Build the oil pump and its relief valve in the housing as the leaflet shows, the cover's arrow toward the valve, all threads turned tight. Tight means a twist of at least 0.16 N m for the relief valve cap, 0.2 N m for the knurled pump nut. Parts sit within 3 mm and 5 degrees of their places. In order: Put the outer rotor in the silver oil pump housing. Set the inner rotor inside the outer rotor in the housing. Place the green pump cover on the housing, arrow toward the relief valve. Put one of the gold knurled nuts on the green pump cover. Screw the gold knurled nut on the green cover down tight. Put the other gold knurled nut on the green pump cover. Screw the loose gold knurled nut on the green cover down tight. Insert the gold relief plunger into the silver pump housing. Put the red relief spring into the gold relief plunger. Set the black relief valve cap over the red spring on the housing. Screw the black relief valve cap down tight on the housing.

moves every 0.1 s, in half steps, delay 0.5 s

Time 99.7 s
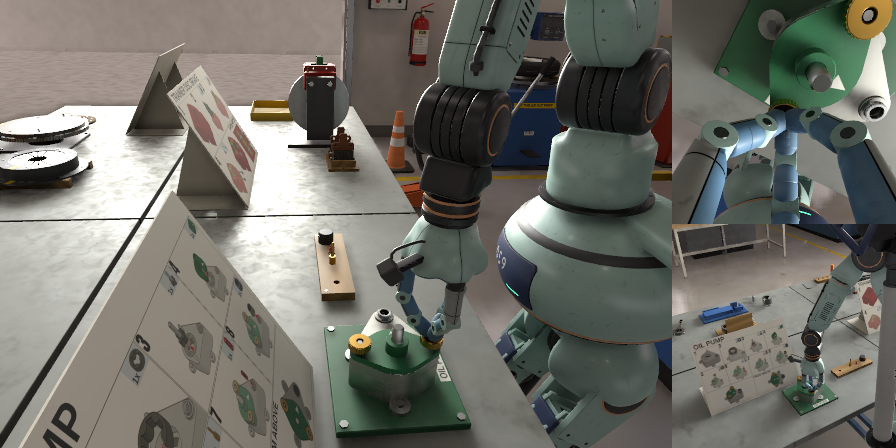C527 R528589362501600500493500600000t500495646i506504646m494505646e555450393

hold
hold
R500502497
R500496497500494500500
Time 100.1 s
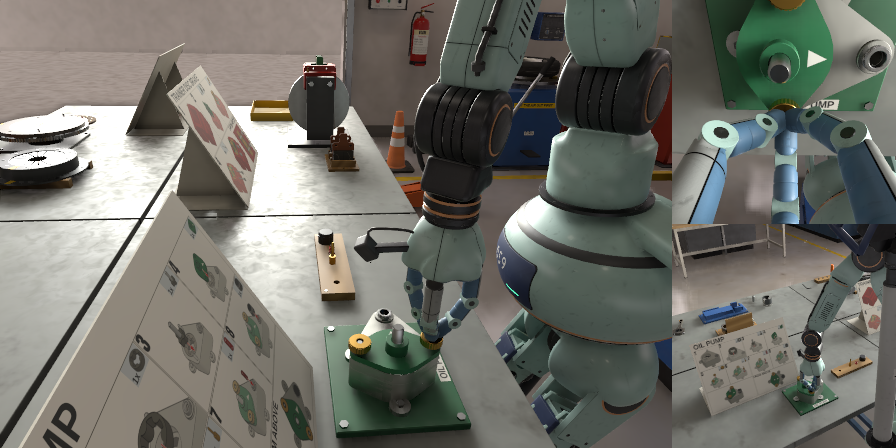C527 R528589362500600500541500591000t500495646i506504646m495505646e555450393

R502496499500456500500
R500498500500414500500
R500500500500396500500
R500500500500392500500
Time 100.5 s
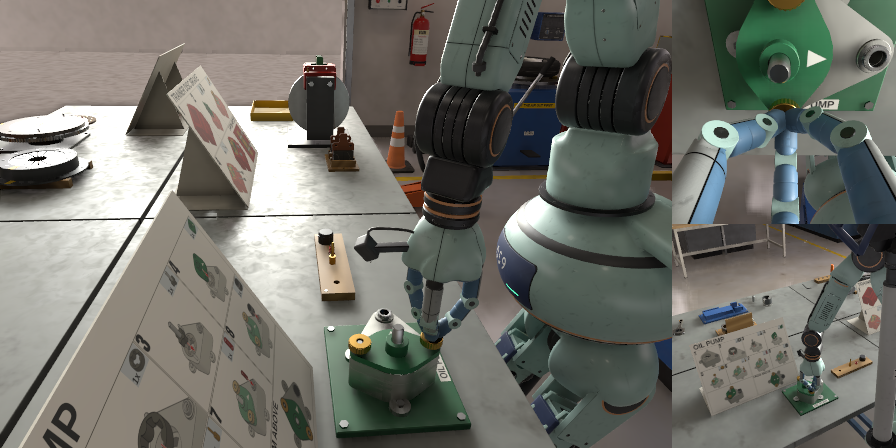C527 R528589362500600500542500591000t500495646i506504646m494505646e555450393

R500500500500390500500
R500500500500390500500
R500500500500390500500t500508496i491494495m508494495
R500500500500392500500t500504499i495497498m504497498
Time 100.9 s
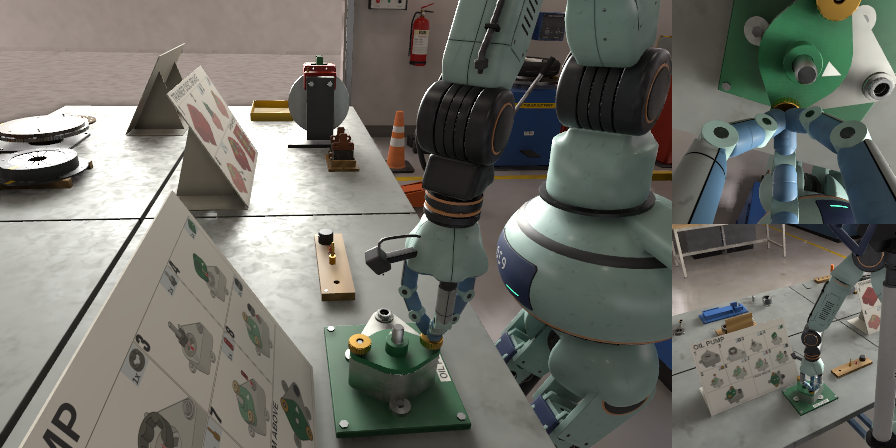C527 R529588361500600500488500599000t500494647i506504647m494504646e555450393

R500500500500390500500t500504498
R500500500500392500500i495497497
R500500500502392499500
R500500500502390499500
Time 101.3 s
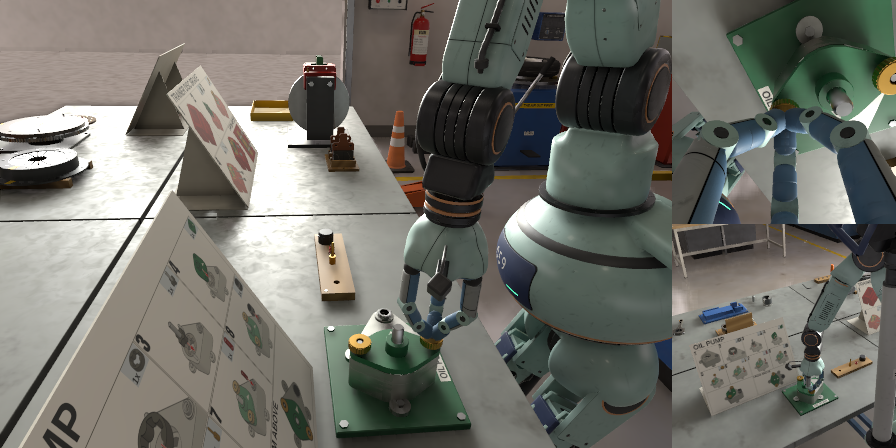C527 R529588361500600500419500558000t500494647i506504647m494504646e555449393

R500502500500390500500
R500502500500392500500
R500500500500390500500
R500500500500390500500
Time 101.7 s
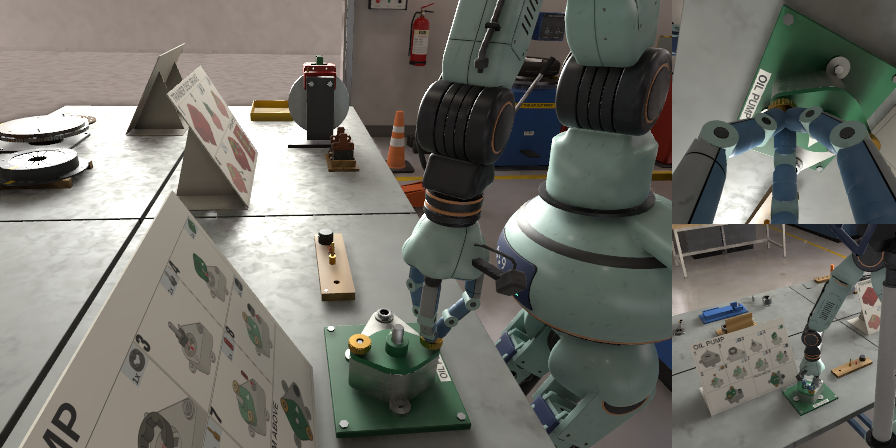C527 R529588361500600500402500479000t500494647i507504647m494505647e555449393

R500500500500392500500i495498497
R500500500500392500500t500504498
R500500500500390500500
R500500500500392500500
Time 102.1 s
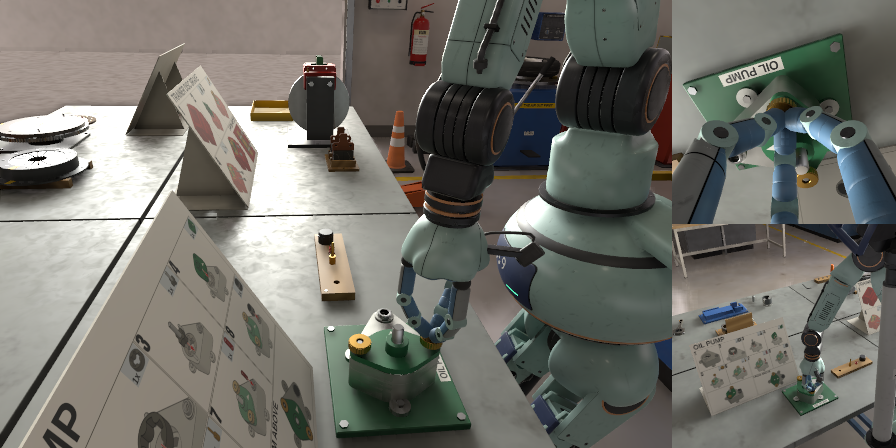C527 R528588361500600500442500419000t500494647i507504647m494505647e555450393

R500500500500390500500
R500500500500390500500
R500500500500392500500
R500500500500388500500
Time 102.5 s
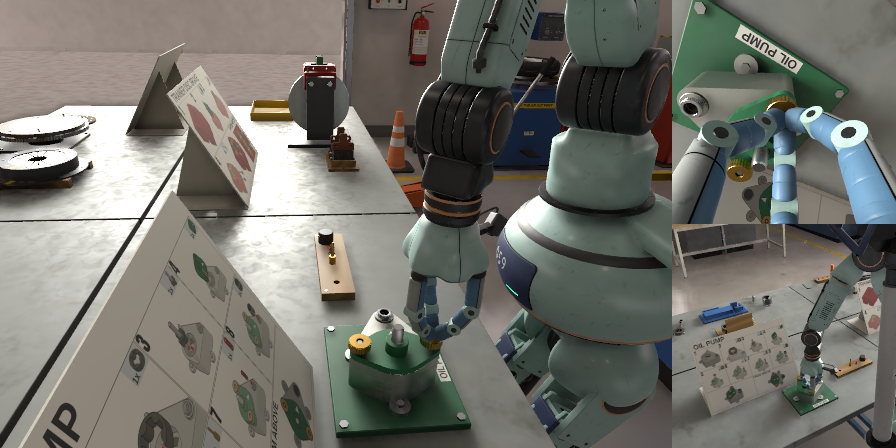C527 R528588361500600500530500405000t500494647i507505647m494505647e555449393

R500500500500390500500
R501500502500392500500
R501500502500392500500
R500502500498396501500
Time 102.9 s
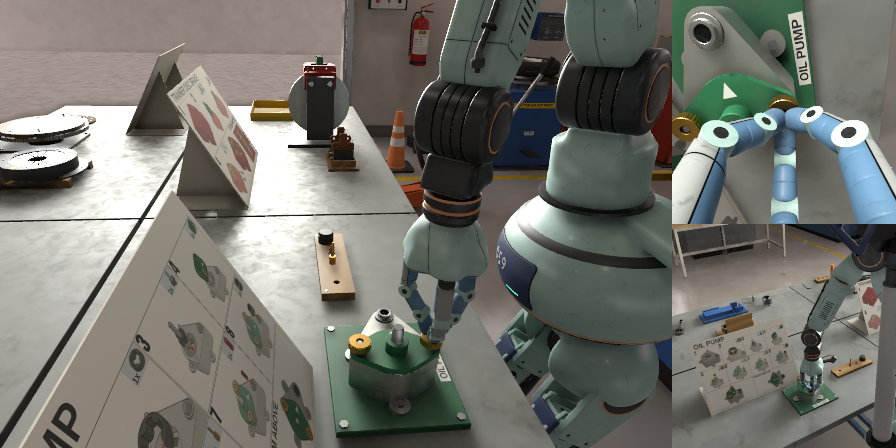C527 R528588361501600500586499449000t500494647i507505647m494505647e555450393

R500508500498436501500
R500512500500488500500
R500510500500544500500t500505497i494496496m506496496
R500510500500588500500t500509496i489494494m510493494
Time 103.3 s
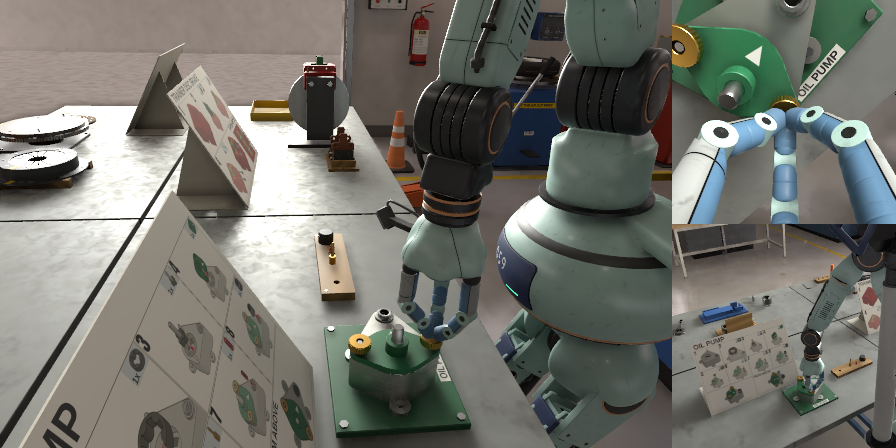C527 R529588362501600500592499540000t500494647i507505647m494505647e555450393

R500510500502608499500t500510495i488493493m512492493
R500510500502614499500
R501510502500614500500i488493493
R503510500500612500500t500510495i487492493
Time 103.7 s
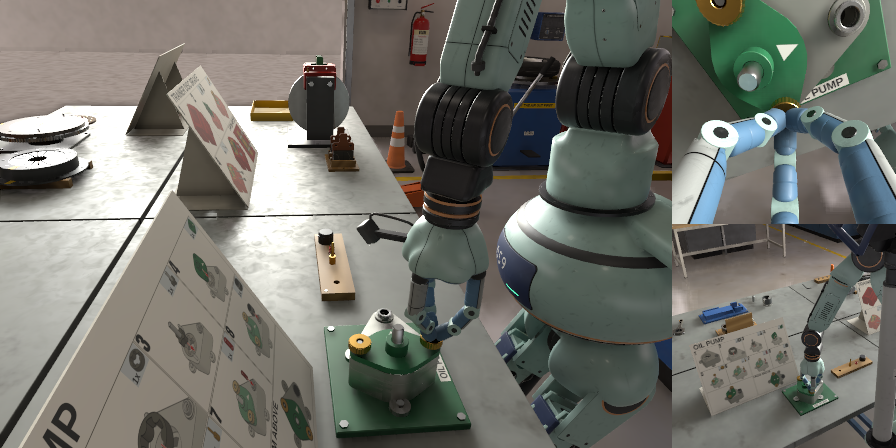C527 R528589361500600500585500553000t500494647i507505647m494505647e555450393

R503510500500612497500
R503510500500610497500
R503510500502612499500
R504510499500612500500
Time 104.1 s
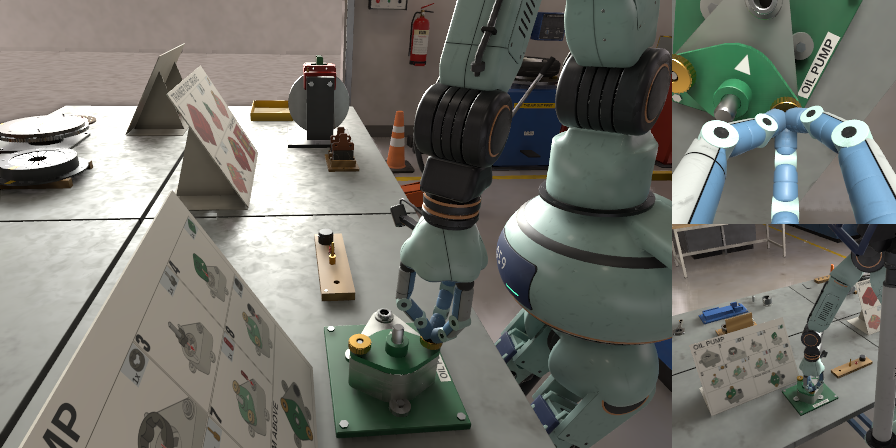C527 R528589361500600500597500474000t500495646i507504646m495505646e555450393

R504510499499610498500
R504510499499612498500
R503512498500614497500
R503512498500610497500
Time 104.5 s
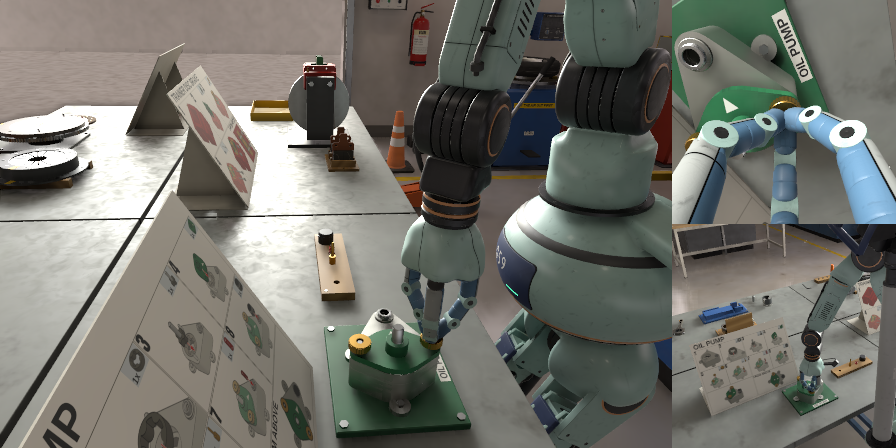C527 R528589362500600500554500416000t500494647i506503647m494504647e555450393

R503512498500612500500
R503512498500614500500
R503512498499612498500
R502512496499610498500
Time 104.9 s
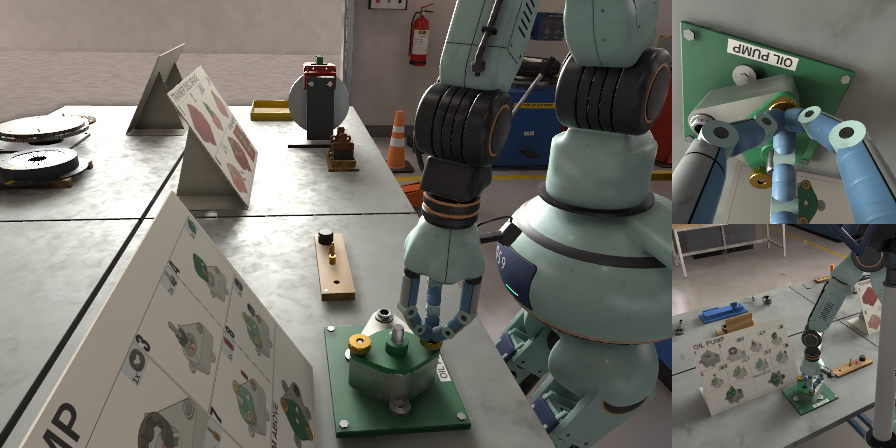C527 R528589362500600500464500407000t500494647i506503647m494504647e555450393

R502512496500614500500
R502512496500614500500
R502512496500612500500
R502512496500610500500
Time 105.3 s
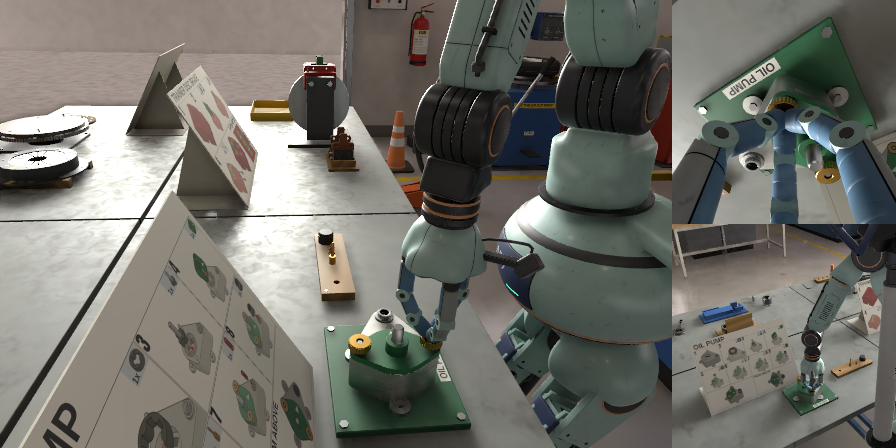C527 R528589362500600500407501463000t500494647i506504647m494504647e555450393

R500512497500612500500
R500512497498614501500
R500512497498610501500
R500512497499610498500
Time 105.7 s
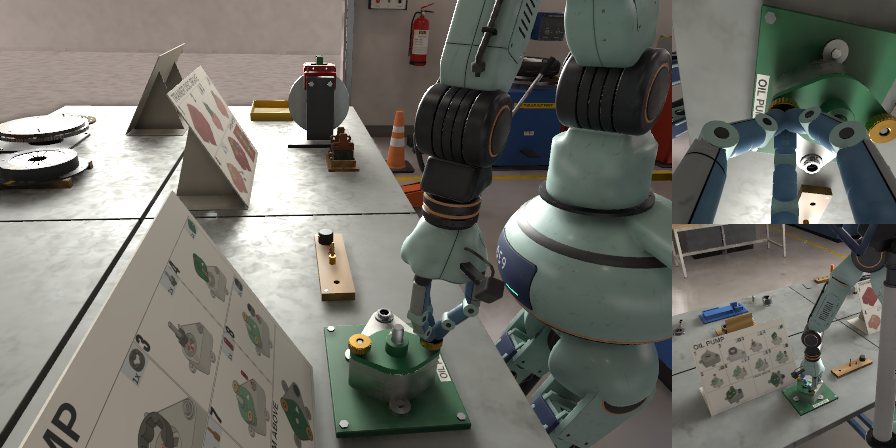C527 R528589362500600501411500545000t500495647i506504647m494505647e555450393

R499512496499612498500
R500512497500606500500
R500512497500564500500
R500512497500526500500
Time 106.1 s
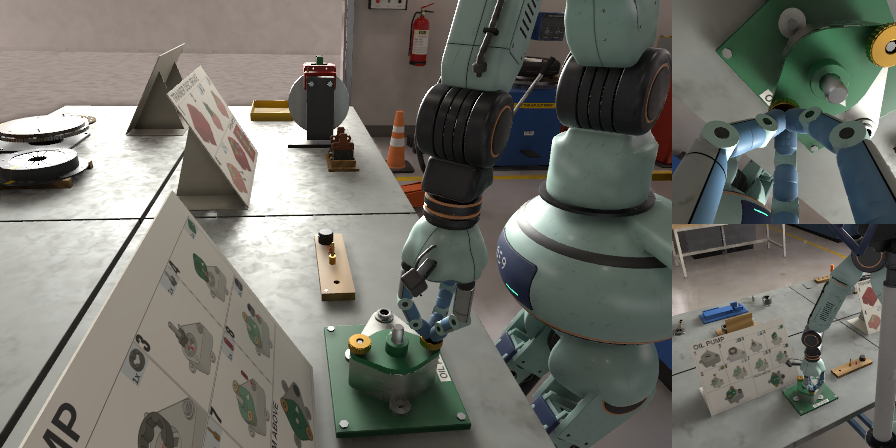C527 R529589362500600500473500596000t500495647i506504647m494505647e555450393

hold
hold
R499504498
R499498498500494500500
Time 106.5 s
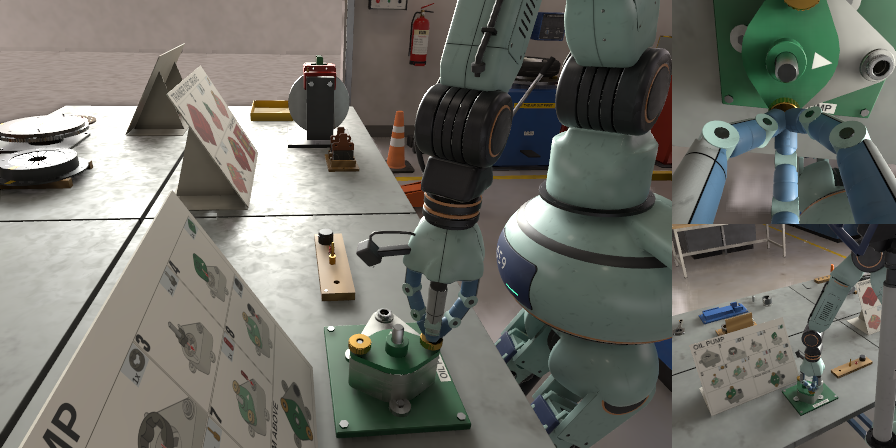C527 R529589362500600500540500592000t500495647i506504647m494505647e555450393

R499496498500454500500
R500498500500412500500
R500500500500396500500
R502500499500394500500
R500500500500394500500
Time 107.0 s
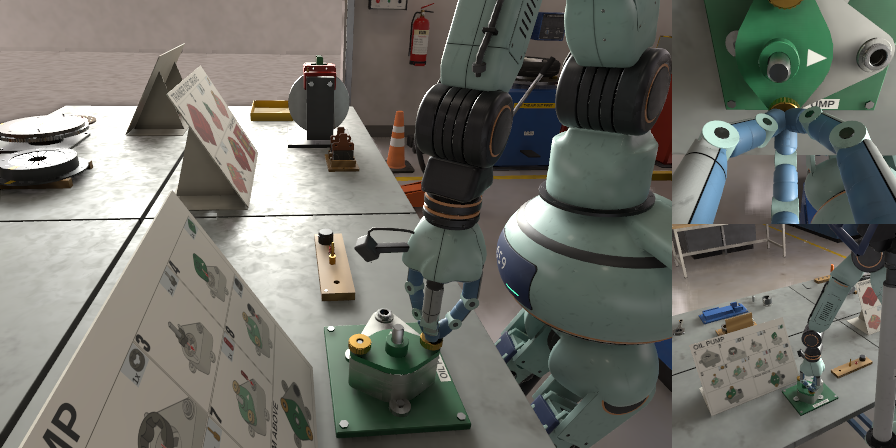C527 R529589362500600500541500591000t500494647i506504647m494505647e555450393

R500500500500388500500
R500500500500390500500
R500500500500390500500t500505498i495497497m505496497
R500500500500390500500t500504498m504496497
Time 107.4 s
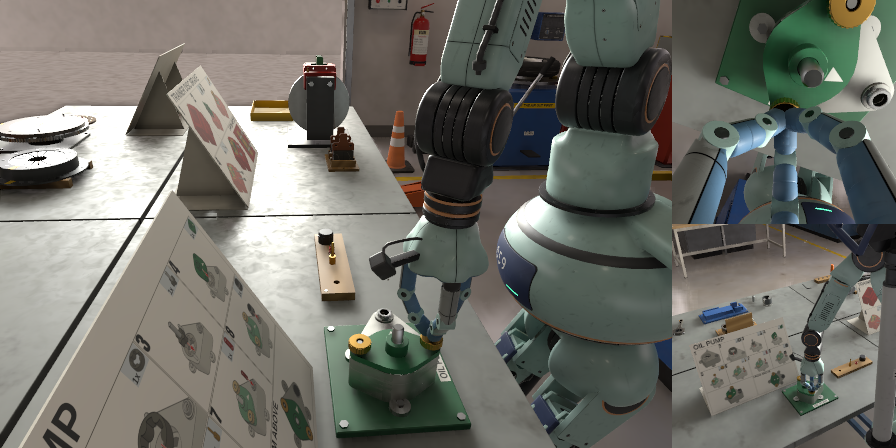C527 R528589362500600500478500598000t500494647i506504647m494505647e555450393

R500500500500392500500
R500502500500392500500m505497497
R500502500500390500500i495497497
R500500500502390499500
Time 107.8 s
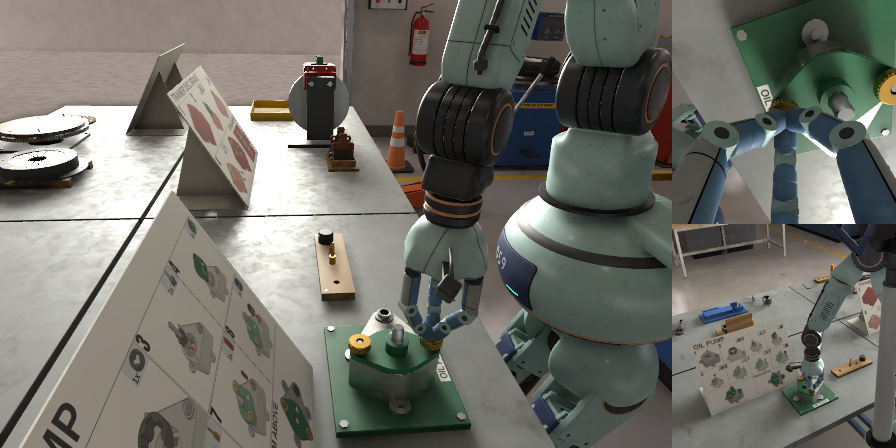C527 R528588362500600500413500549000t500494647i506504647m494505647e555450393

R500500500502388499500
R500500500500388500500
R500500500500392500500
R500500500500392500500
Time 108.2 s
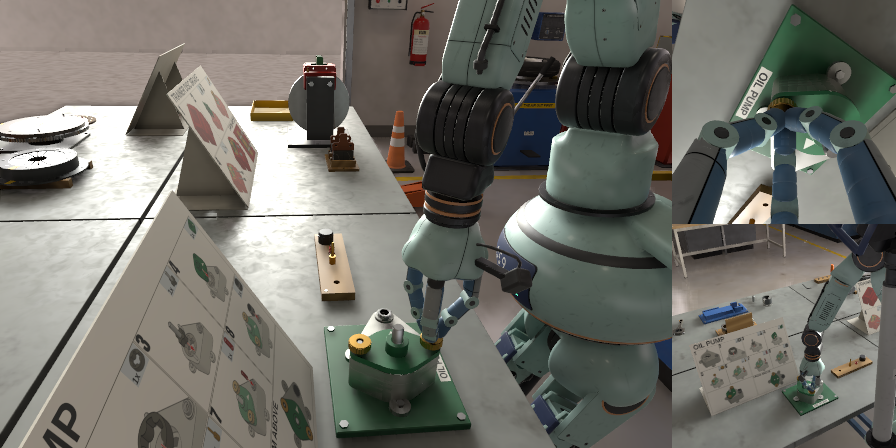C527 R528589362500600500405500469000t500494647i507504647m494505647e555450393

R500500500500392500500
R500500500500392500500i495498497
R500500500500392500500
R500500500500390500500
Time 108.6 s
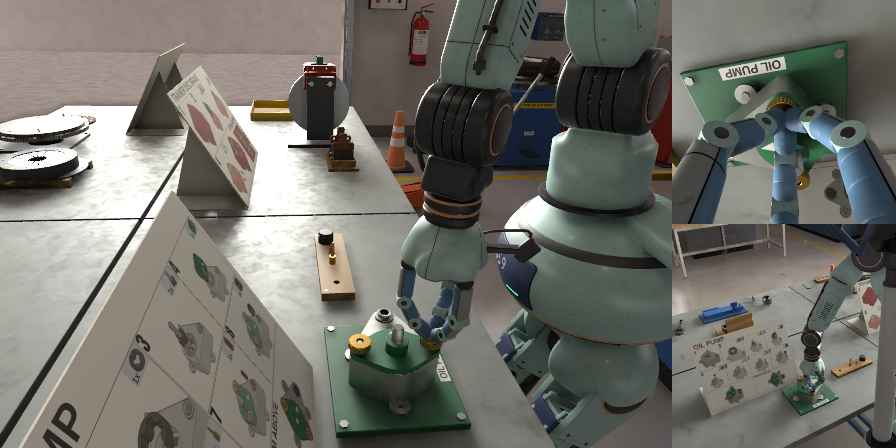C527 R528589362500600500450500413000t500494647i507504647m494505647e555450393

R500500500500392500500
R500500500500390500500t500504497
R502500499500392500500m504497497
R502500499500388500500t500504498
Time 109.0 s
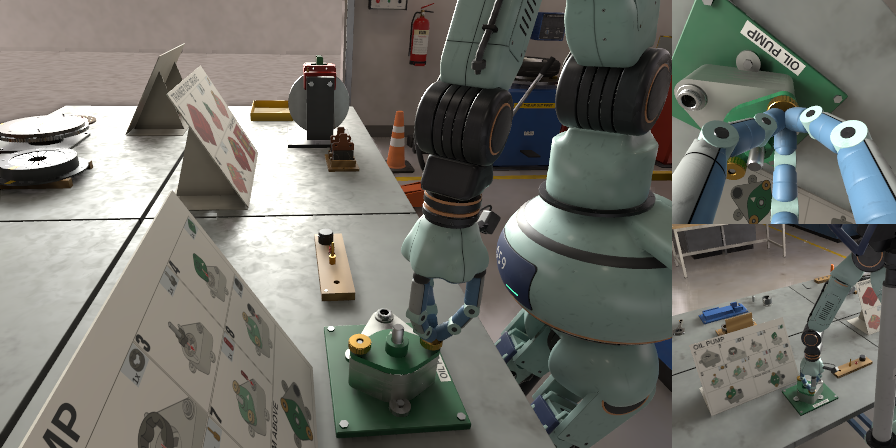C527 R528588362500600500541500409000t500494647i507505647m494505647e555450393

R500502500500388500500t500504498
R500502500500392500500
R500500500500400500500
R500506500498438501500
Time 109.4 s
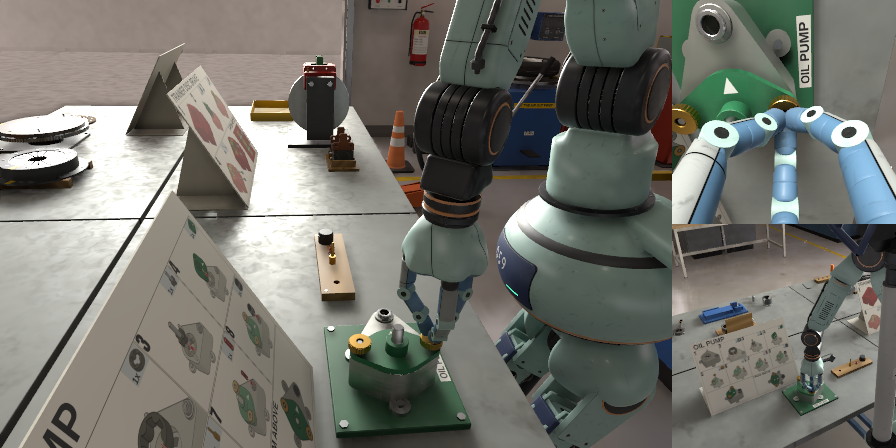C527 R528588362501600500595499468000t500494647i507505647m494505647e555450393

R500512500498484501500
R500510500500546500500
R501510502502596499500t500507497i492495496m508494496
R501510502502616499500t500510495i488493493m512492493
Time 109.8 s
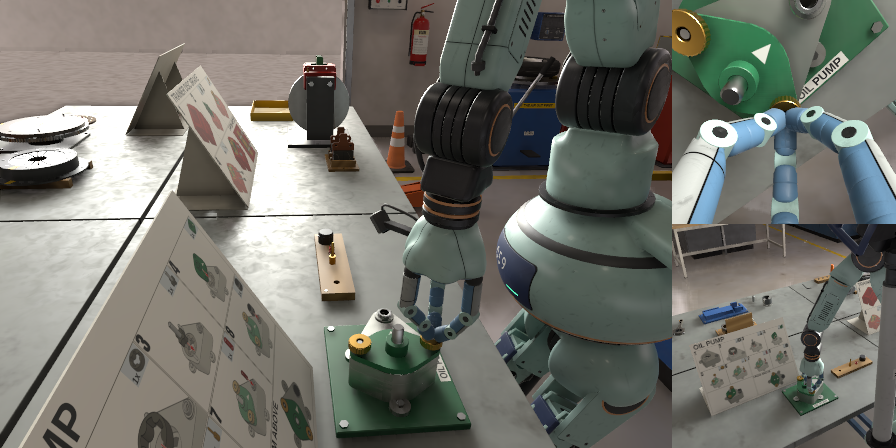C527 R529589361501600500588499548000t500494647i507505647m494505646e555450393

R501510502500618500500
R501512502500622500500
R503512500500622497500t500507497i492496496m507495496
R503512500500618497500i492495496m507494496
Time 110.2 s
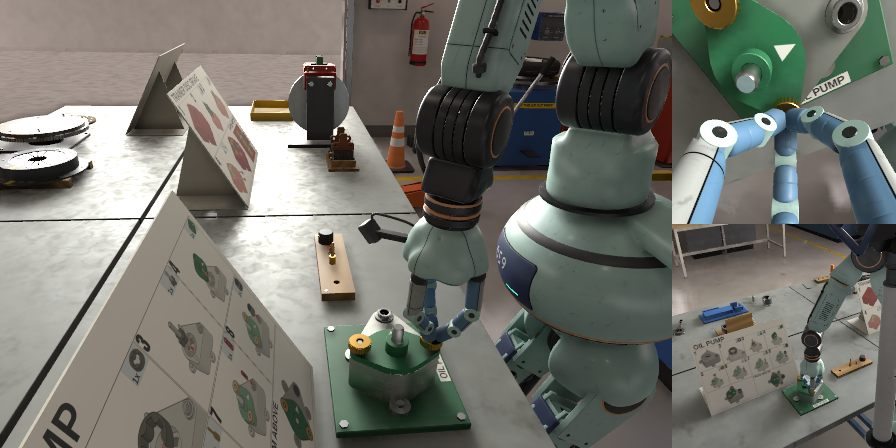C527 R528589361500600500591500543000t500494646i507505646m494505646e555450393

R503512500502620499500t500508497i491495496m508494496
R504512499500618500500i490494495m509493495
R504514499499620498500t500510496i489494494m510493494
R504514499499620498500t500511495i488493493m511493493
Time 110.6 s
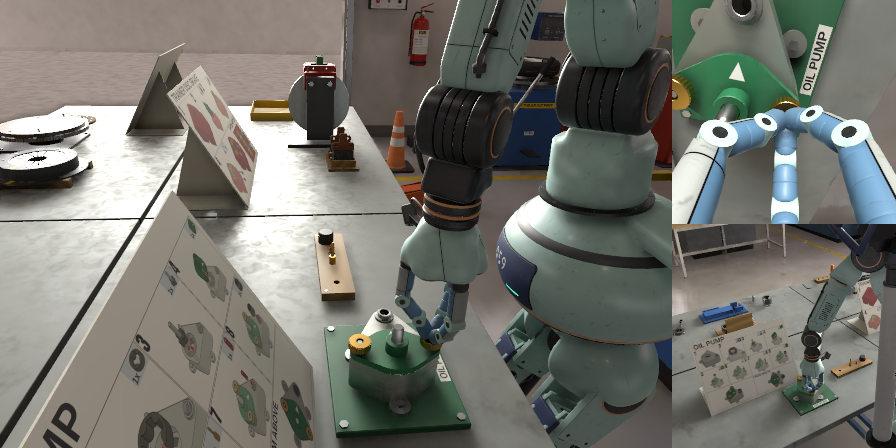C527 R528589361500600500590500457000t500494646i507504646m495505646e555450393

R504516499500620497500
R505516496499618498500m512492493
R505516496499612498500
R503516495499572498500
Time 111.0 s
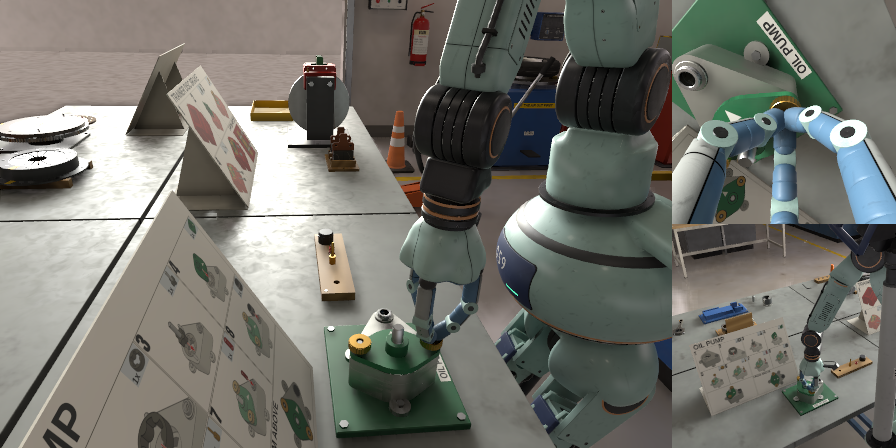C527 R528589362500600500534500406000t500494647i507503647m494504647e555450393

hold
R503516495500506500500
hold
hold
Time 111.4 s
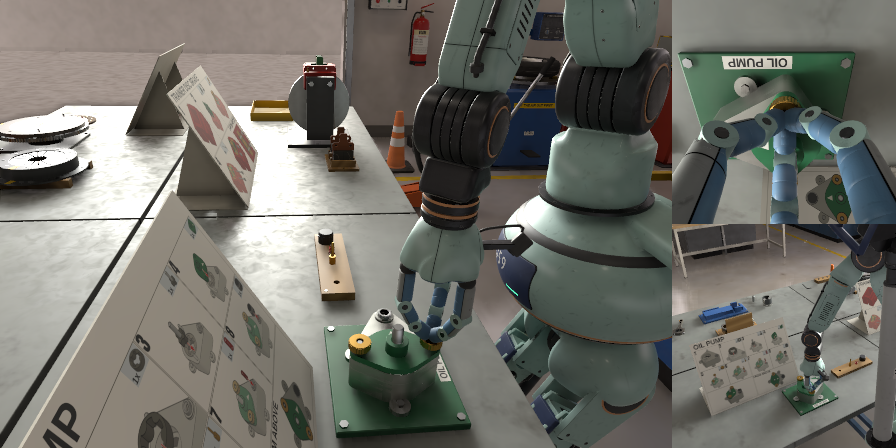C527 R528589362500600500440500420000t500494647i506504647m494504647e555450393

R503504495t500510495m512493493
R503492495t500506497i492495495m508495495
R500490497t500491499i506503498m494502498
Rt500482500i514508500m485507500
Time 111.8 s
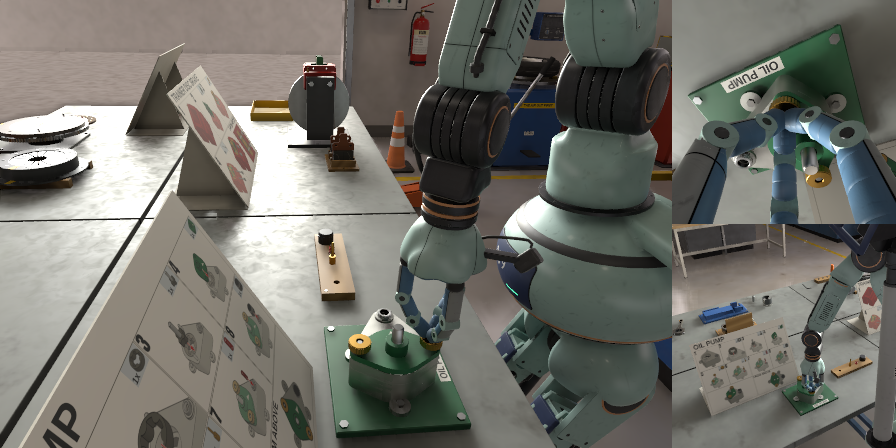C527 R528589362500600501424501435000t500494647i506504647m494504647e555450393

Rt500483500i514508500m485508500
hold
Rt500496500
hold
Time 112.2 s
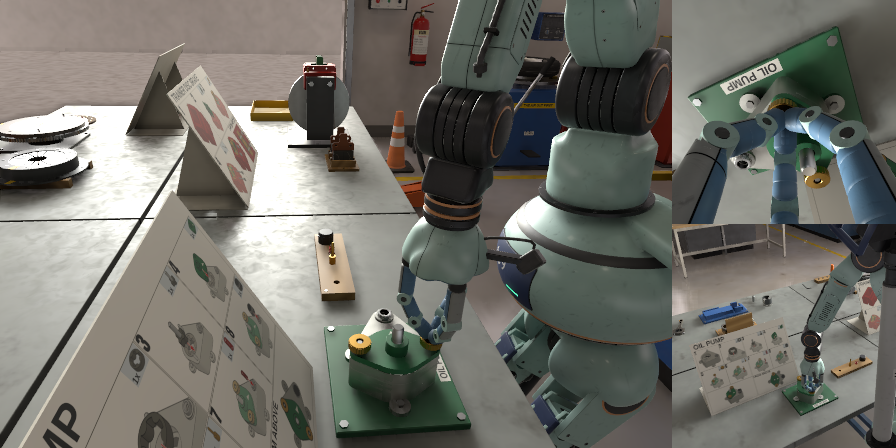C527 R529588361500600501424501435000t500494647i507504647m494505647e556449393

hold
R500502500
R500510500
R502518499t500506500i496498501m504498501
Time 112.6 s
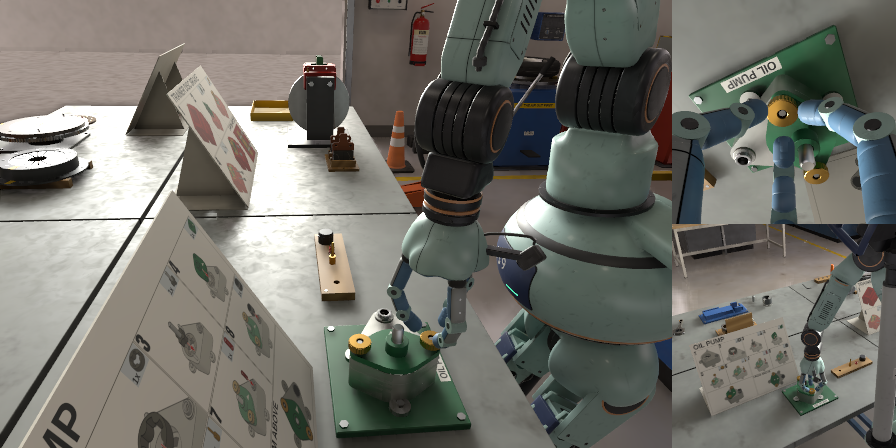C527 R528588361500600500424501435031t500476647i520511646m480512646e556449393

R502520499t500511500i491495501m510495501
R500518500t500504499i496498499m504498499
R500512500t500514493i482490490m517490490
R500506500t500526484i471483477m531482476
Rt500533478i464479467m538478466
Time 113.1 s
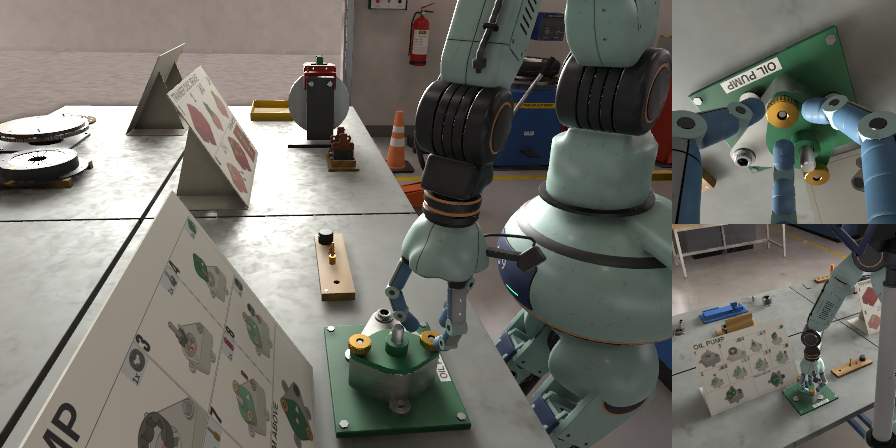C527 R528589362501600500424501436033t500475647i521512646m478512646e555450393

Rt500530481i467482472m535479470
Rt500524486i472486480m529481478
Rt500522487i474488482m527482480
hold
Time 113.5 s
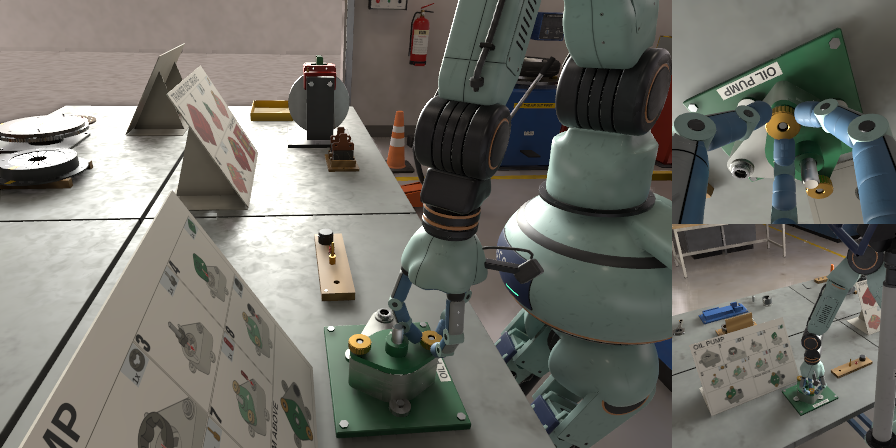C527 R529592362501600500424501436020t500482646i514508645m484510646e553452391

R499500498500502500500m527481480
R499500498500518500500t500525485i470486478m531479476
R499500498500536500500t500524486i472487480m529480478
R497500500498544501500t500527483i468485476m532478473
R500500500498546501500t500530480i465484472m535477469
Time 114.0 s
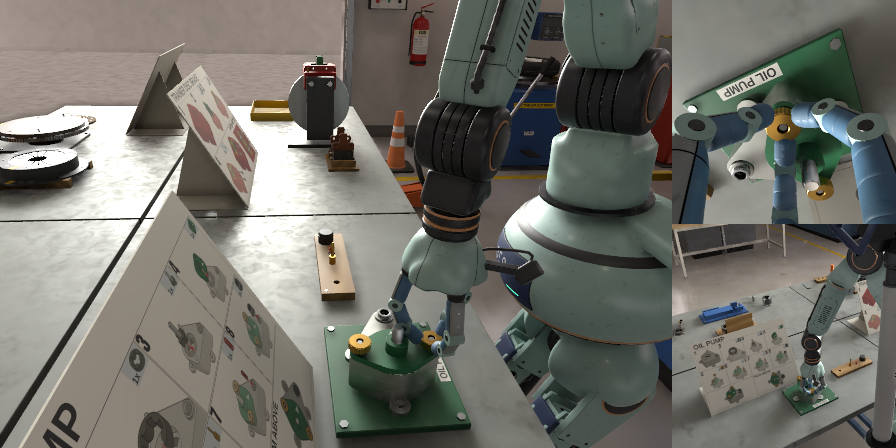C527 R529592362500600500424501436018t500483645i514507645m484510646e553452391

R500500500500544500500t500531479i464483470m536476467
R498500501499544498500t500529481i466484473m534477470
R500500500499544498500t500523486i471488480m529479477
R500500500500546500500
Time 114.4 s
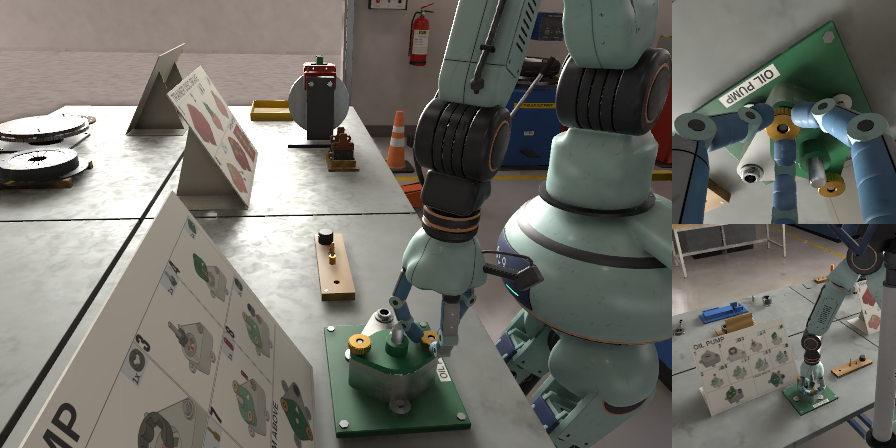C527 R529592362500600501413501451018t500483645i514507645m484510646e553452391

R500500500500546500500t500523487i472489481m528479478
R500500500500544500500t500522487i473489482m527480479
R500500500500544500500t500525485i469487479m530478475
R500500500500542500500t500528482i466486474m533476470
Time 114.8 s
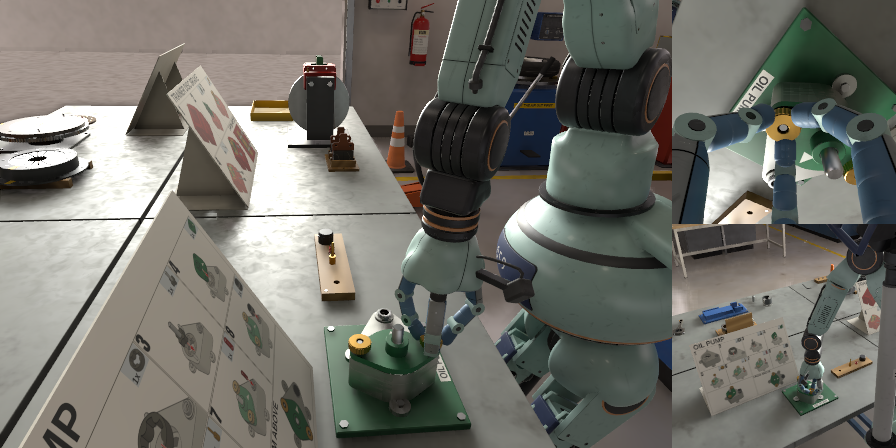C527 R529592361501600500401501487018t500484645i514507645m484510645e553452391

R500500500500526500500t500530479i463485470m535473466
hold
R500500500500502500500t500530480i462486470
Ri462487470m534472466
